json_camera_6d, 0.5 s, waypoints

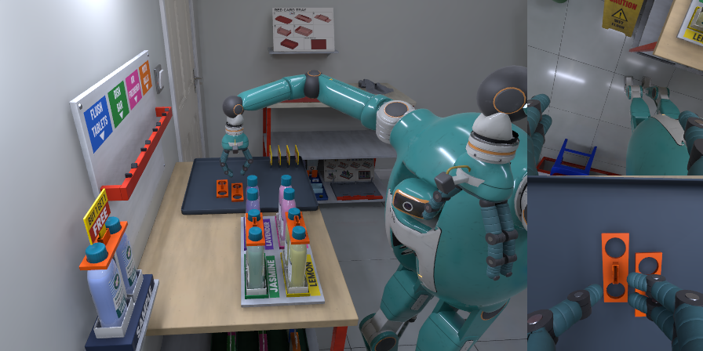R -95 -14 1250, 0 88 47, -99 6 -11, 24, tips 0 -21 145, 12 20 147, -12 20 146. L 319 100 574, 0 88 48, -31 -45 84, 126, tips 0 75 145, 12 -74 147, -12 -74 147. Base. Camera 676, 0 -88 -47
{"right": {"position": [-0.095, -0.014, 1.250], "rotation": [0.129, 0.469, -0.874, -0.992, 0.064, -0.112], "gripper": 0.024, "thumb": [0.000, -0.021, 0.145], "index": [0.012, 0.020, 0.147], "middle": [-0.012, 0.020, 0.146]}, "left": {"position": [0.319, 0.100, 0.574], "rotation": [-0.952, 0.145, -0.270, -0.307, -0.453, 0.837], "gripper": 0.126, "thumb": [0.000, 0.075, 0.145], "index": [0.012, -0.074, 0.147], "middle": [-0.012, -0.074, 0.147]}, "base": [0.000, 0.000, 0.000]}

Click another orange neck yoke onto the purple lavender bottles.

{"right": {"position": [-0.096, 0.015, 1.271], "rotation": [0.096, 0.474, -0.875, -0.995, 0.041, -0.087], "gripper": 0.025, "thumb": [0.000, -0.021, 0.145], "index": [0.012, 0.020, 0.147], "middle": [-0.012, 0.021, 0.146]}, "left": {"position": [0.319, 0.100, 0.574], "rotation": [-0.952, 0.145, -0.270, -0.306, -0.453, 0.837], "gripper": 0.126, "thumb": [0.000, 0.075, 0.145], "index": [0.012, -0.074, 0.147], "middle": [-0.012, -0.074, 0.147]}, "base": [0.000, 0.000, 0.000]}
